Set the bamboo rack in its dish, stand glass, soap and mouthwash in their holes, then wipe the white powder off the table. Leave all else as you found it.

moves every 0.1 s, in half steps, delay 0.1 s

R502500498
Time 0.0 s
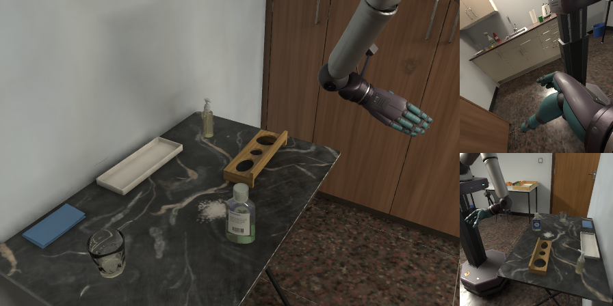C532 R617615489573554542549502413096t515488623i521606624m504606625r487607622l472604602e582513452

B503499499
B512495497
B524489495
B536484493
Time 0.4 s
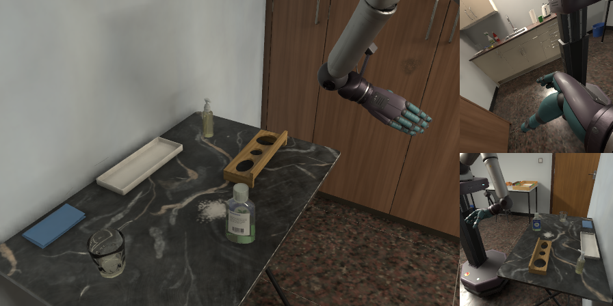C532 R616614491573553542548502413096t515488623i521606624m504606625r487607622l472604602e581513454

R499502506 B545479490
B553476488
B558474487
B560473487
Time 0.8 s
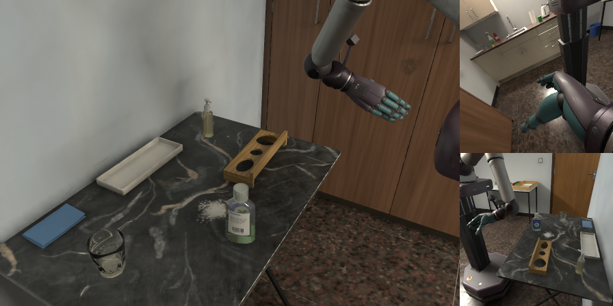C532 R610615512575553540546502411096t515488623i521606624m504606625r487607622l472604602e574513473

B560472487
B558473487
B553476488
B546479489
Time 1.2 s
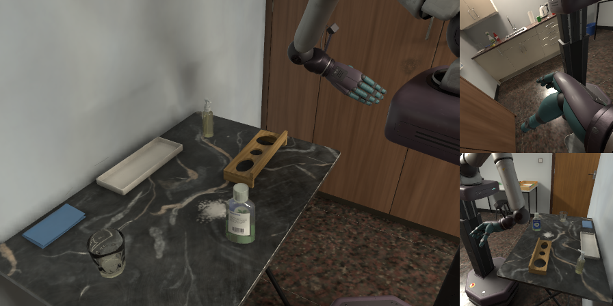C532 R603615538576554537542502409096t515488623i521606624m504606625r487607622l472604602e566513500

B536484492
B526488494
B514494497
hold
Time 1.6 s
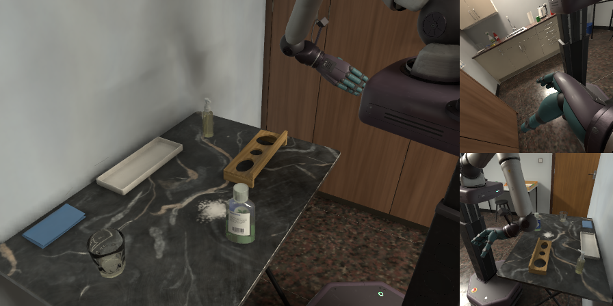C532 R599615553577554535540502409096t515488623i521606624m504606625r487607622l472604602e561513518

hold
hold
hold
hold
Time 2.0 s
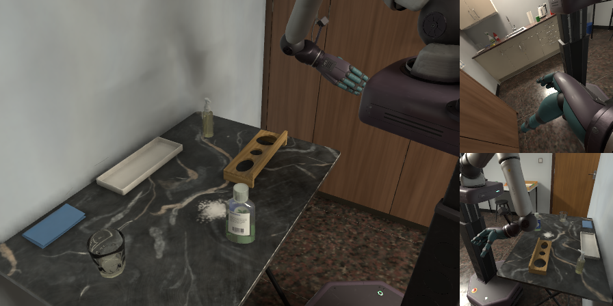C532 R599615552577553535540502409096t515488623i521606624m504606625r487607622l472604602e560513519

hold
hold
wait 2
Ri501500500r500492501l500499501
Ri502500500m501500500r500462496l502480507
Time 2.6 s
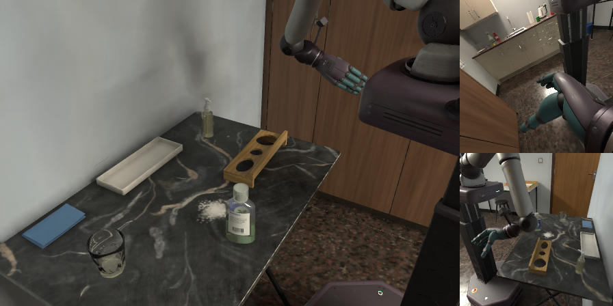C532 R599615553577553535540502409096t515488623i521606624m504606625r487607622l472604602e560513519

Rm502500500r502437471l505448498
Ri502500500m502500500r502448450l507438471
Rr502475452l505460452
Rr501496474
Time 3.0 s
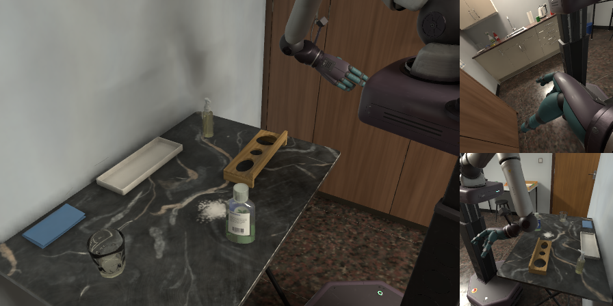C532 R599615553577553535540502409096t515488623i523605624m506606625r489544593l477551599e560513519

Rl500501483
Rl501500497
R489494493498496504500t500511501i500485501m500488500r500500499l500500498
R468486481491490507500t500512501
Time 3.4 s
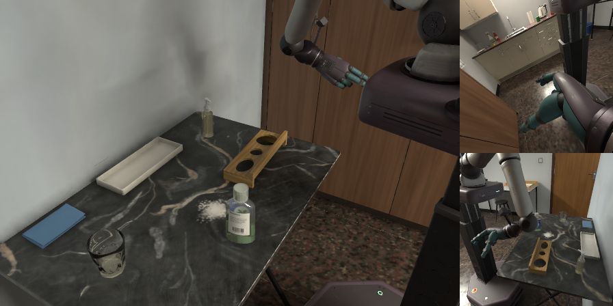C532 R599615553577553535540502409096t515488623i524605624m506606625r490540567l479539561e560513519

R439474466484484514500t500514501i500488500m500488500
R414466453480478520500t500512500i500489500m500488500
R399460445475472526500t500512500i500488500m500488500
R391456443473470527500t500512500i500490500m500488500
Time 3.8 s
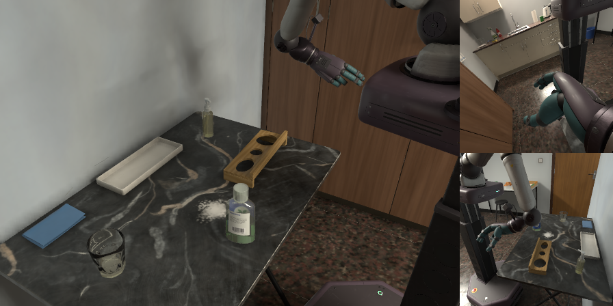C532 R591612549571560536547499412070t515504625i524588626m506591625r490540567l478539560e559508516

R389456442473470527500t500504500m500495500
R389456442473470527500t500503500m500495500
R391456445473468527500t500499500m500499500
R391456443471468527500t500507499i499496499m500496499r500501498l501501499
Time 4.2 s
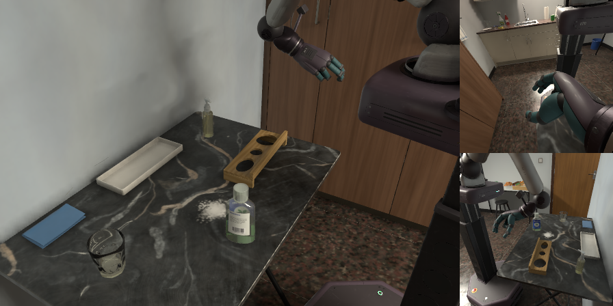C532 R573606540555575537561495421051t515513625i524578626m506580625r490540567l478539560e559497508

R391456443471468527500t500503500i500499500m500499500r500500499l501500500
R391456445471468527500t500508499i500497499m500495499r500500499l501500499
R395458447473470527500t500499500i500502500m500501500r500500501l500500501
R401460450475472526500m500501500
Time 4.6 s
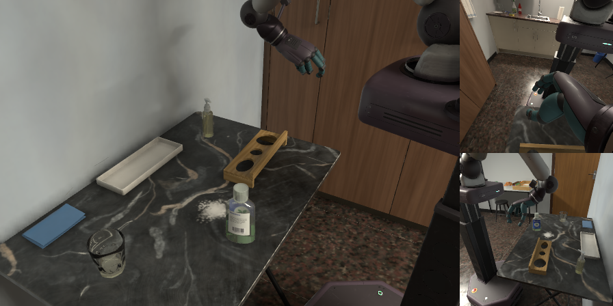C532 R555600531537587533575493434043t515518624i524576625m506577625r490540566l479539559e561490502

R408464454477474524500
R420468460480478520500
R431472465482480516500
R443476470484484514500
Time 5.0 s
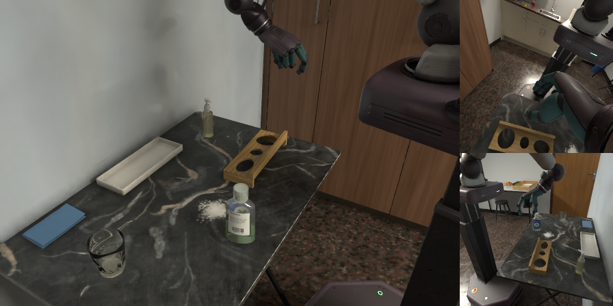C532 R539595523521595525584496446046t515517624i523577625m506577625r490540566l479539560e561487499

R460484478489488511500l500500499
R477490488
hold
hold
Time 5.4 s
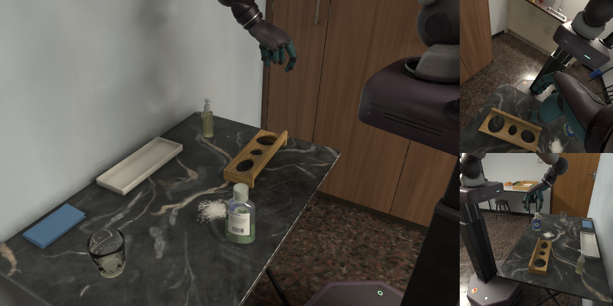C532 R531592519513597520588498453046t515516624i523577625m506577625r490540566l478539559e561486498

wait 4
R506498499
hold
hold
hold
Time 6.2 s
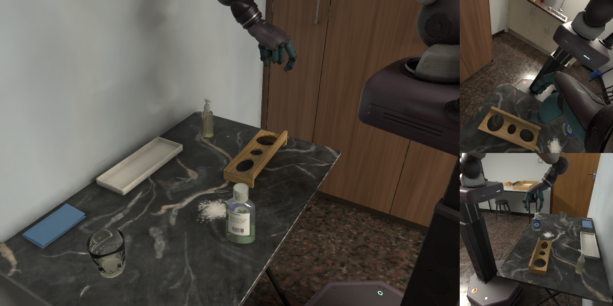C532 R531591519512597520588498453046t515516624i523577625m506577625r490540566l478539559e562486498

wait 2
R502504500
R502514500e496514498
R502526500e496528498
R502538500e498542496
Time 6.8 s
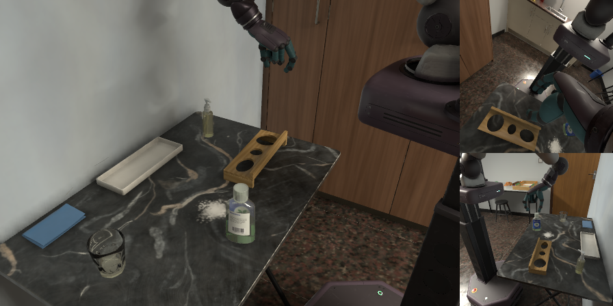C532 R531593519512597520588498453046t515516624i523577625m506577625r490540566l478539559e561486498

R502550500e500552498
R504560500e498560502
R504570498e496564504
R504566498e496564504
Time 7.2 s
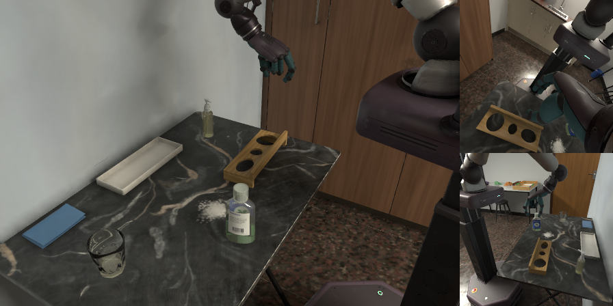C532 R531601519512597520588498453046t515516624i523577625m506577625r490540566l478539559e561493498

R502562498e498562502
R502558500e500560500
R502558500e500560500
R502558500e500560502
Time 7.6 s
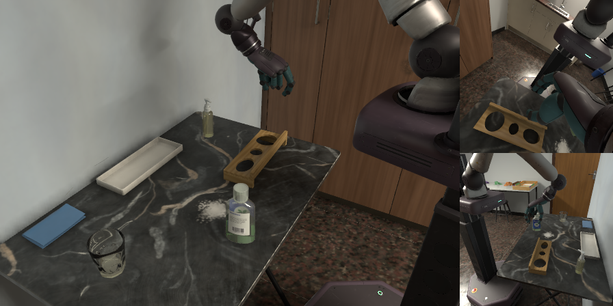C532 R531611519512597520588498453046t515516624i523577625m506577625r490540566l478539559e561503498

R502556500e500558500
R504556500e500558502
R504554500e500558500
R504556500e500558500
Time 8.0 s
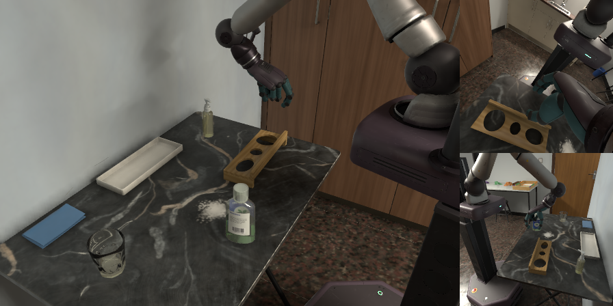C532 R531620519512597520588498453046t515516624i523577625m506577625r490540566l478539559e561512498

R502554500e500558500
R502556498e500558500
R502556498e500558500
R502556498e500558500
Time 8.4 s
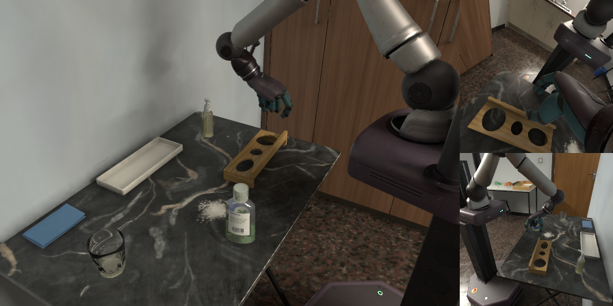C532 R531629519512597520588498453046t515516624i523577625m506577625r490540566l478539559e561521498

R502558500e498560502
R502556500e500558500
R502558500e500560500
R502558500e500560500
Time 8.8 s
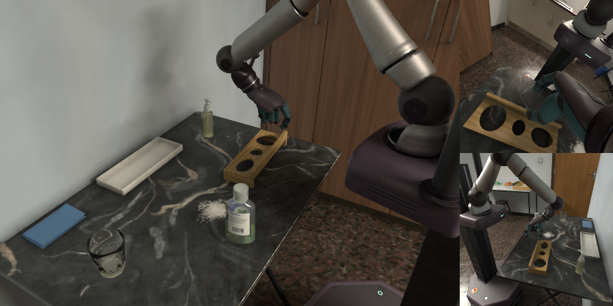C532 R531638519512597520588498453046t515516624i523577625m506577625r490540566l478539559e561530498

R502558500e500560500
R502552500e502558500
R502544500e504554496
R502532500e504540496
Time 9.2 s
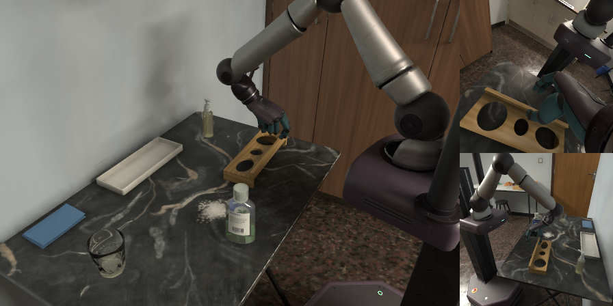C532 R531647519513597520588498453046t515516624i523577625m506577625r490540566l478539559e561539498

hold
hold
hold
hold
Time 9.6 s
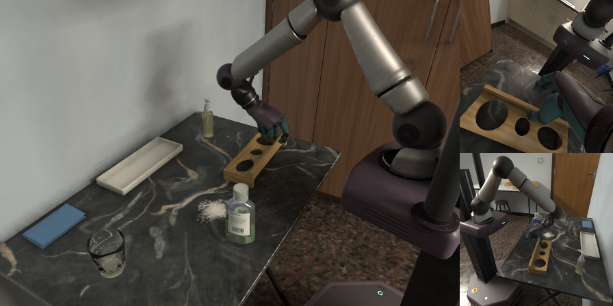C532 R531650519512597520588498453046t515516624i523577625m506577625r490540566l478539559e561544497

R501524494t500505500i500496500m500496500
R497544488500498500500
R497564486i500496500m500496500
R497566490t500504500i500496500m500496500
R499562494i500496500m500496500
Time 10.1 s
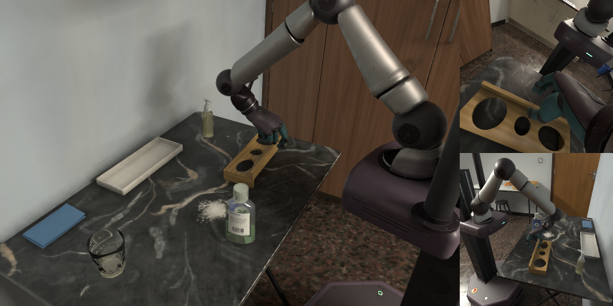C532 R530655518512597520589498453038t515521624i523573625m506574625r490540566l478539559e559547498

R500552496t500503500i500496500m500496500
R502534498t500503500i500496500m500496500
R502518498t500503500i500496500m500496500
Rt499503500i500496500m500496500
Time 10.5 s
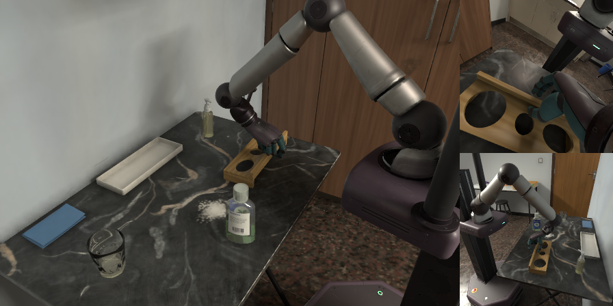C532 R530663517512597520589498454029t516524624i523568625m506569625r490540566l478539559e556551500

Ri500496500m500496500
Rt499503500i500496500m500496500
Ri500496500m500496500
Rt499498500i500496500m500496500
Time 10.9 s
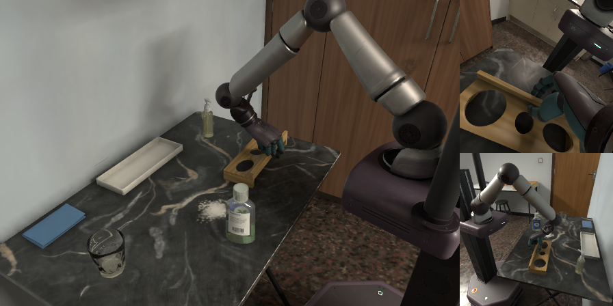C532 R529663517511597520589499454023t516526624i523563625m506563625r490540566l478539559e556551500

Ri500496500m500496500
Ri500496500m500496500
Ri500496500m500496500
Ri500496500m500495500
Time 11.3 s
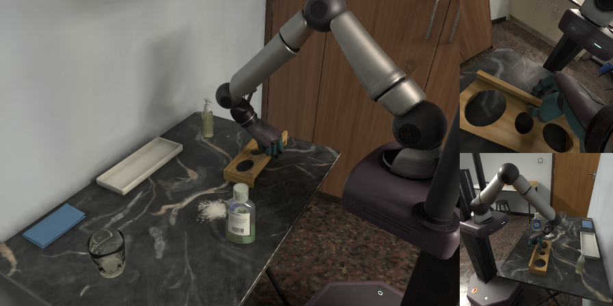C532 R530664517511597520589499454018t516525623i523558625m506558625r490540566l478539559e556551500

Rt499500501i500500499m501500500
Rt499511498i499496498m500496497r500500498l501500499
Rt500521495i498491496m499491495r500500497l501500497
Rt501528491i498487495m499488493r500500497
Rt501521492r500500497l501500497
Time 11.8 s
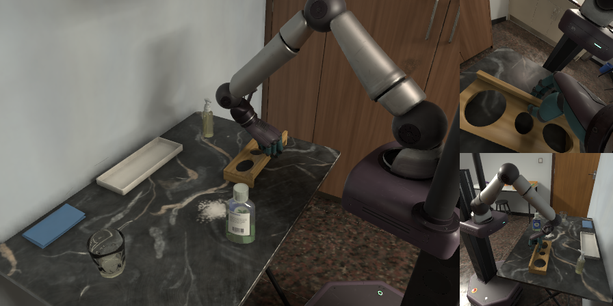C532 R530664517512597520589499454010t517531623i523556624m506556624r490540565l479539558e556551500

R502502500t501520493i498487495m499488494r500500497
R498484500500510498500t501519493r500500497l500500498
R490466499500520500500r500500497l500500498
R476452498500534500500t501520492l500500498
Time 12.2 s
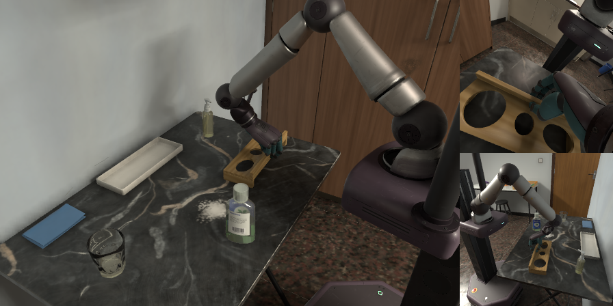C532 R530664517512597520588498453005t517534622i525554624m505554624r490540561l479539555e556552500

R466448495500542500500t501514496i497493498m501492497r500501497l500501498
R457456492500548500500t501516495l500501498
R453466491500552500500t502519493i497492497m501492496
R448474493500552500500t502523491i498491496m500491495r500501499l500501499
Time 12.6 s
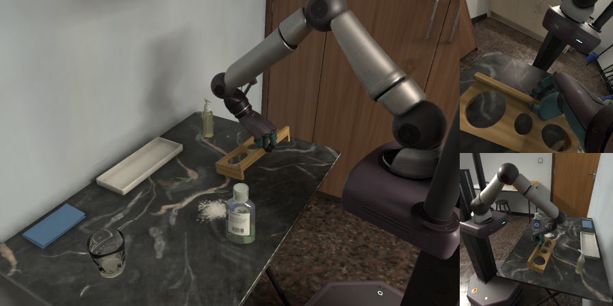C532 R525657516516597517577498436006t516531623i523553625m506553624r490541558l479540552e556551501

R446480493500554502500t503524491m499490495
R446486493502552502500t503527490i497487495m498487495r499501499l500501499
R447488491502552502500r499501499
R447490491502552502500
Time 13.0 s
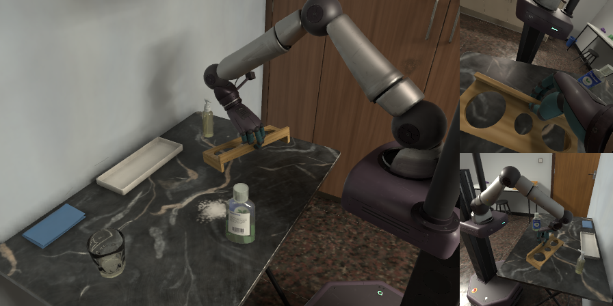C532 R517654515521597512556498417006t516532623i523553625m506553625r490542557l478541551e555555503

R445492490500552502500
R444492492500554502500
R444490492500552502500
R444490494502552502500
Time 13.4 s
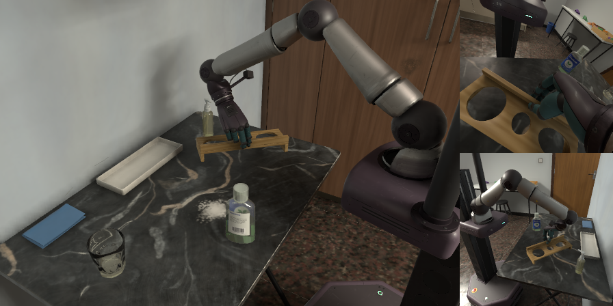C532 R508652513523597506531499405005t517532624i522553625m504551625r490542556l478542551e553558504

R444488494502552502500
R444488494502554502500
R446488495500554504500t501527489i498486494r500501499
R446486495500552504500
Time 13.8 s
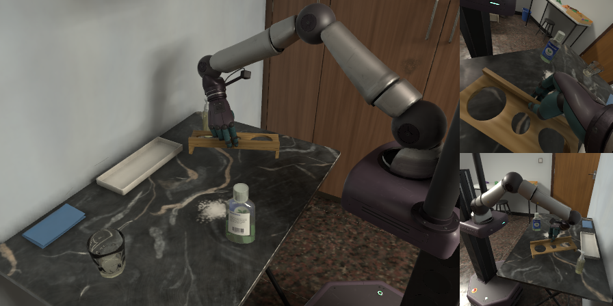C532 R499651512523597500503500400005t517532624i522553625m504551625r490542556l478542551e553560506

R446486495500552504500
R446484495502552504500
R446484495502552504500
R446484497502552504500e501486490
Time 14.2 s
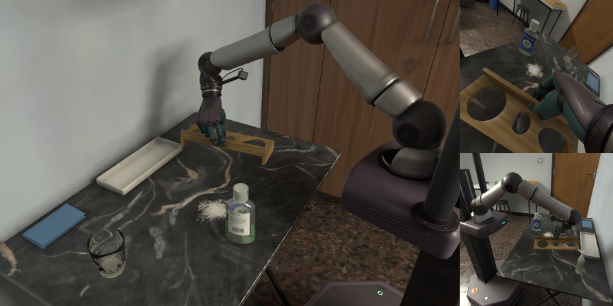C532 R490649511521598494474499403005t517532624i522553625m504551625r490543556l478542551e553560506

R448484497502552504500
R448482497502552504500
R448482497502552504500t500527489
R448482499502554504500
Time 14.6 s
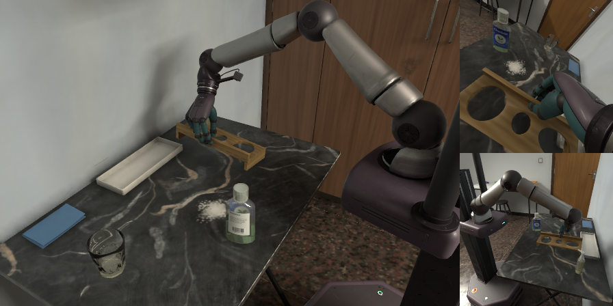C532 R481647510517598489448499414005t517532624i522553625m504551625r490543556l478542551e554558505

R446484500501554506500
R444484500499554506500
R443486502499552506500
R441486504499552506500
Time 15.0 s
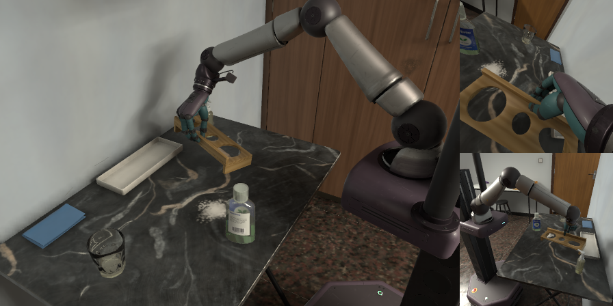C532 R472645510511598485426498433005t516532624i522553625m504551625r490543556l478542551e555555503

R439486506501552508500
R435488505501552508500
R435490507501552508500
R433492509501552508500
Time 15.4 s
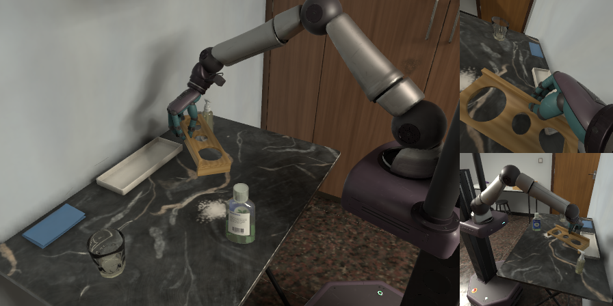C532 R462643510503599483410495456005t516532624i522553625m504551625r490543556l478542551e554553500

R431492511501552510500
R428492513501552510500t499527489
R426494515501552510500
R426496517501552510500
